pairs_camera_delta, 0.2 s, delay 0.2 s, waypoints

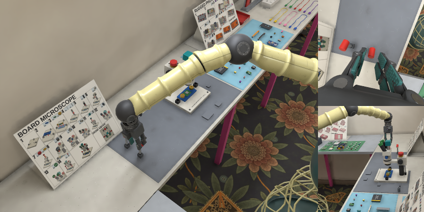R -94 154 1332, 11 58 81, 77 46 -44, 34. Camera 1204, 0 -68 -73

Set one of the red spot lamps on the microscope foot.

position x=+0 y=+20 z=+23 rotation rx=+0.0 ry=+0.0 rz=-0.2
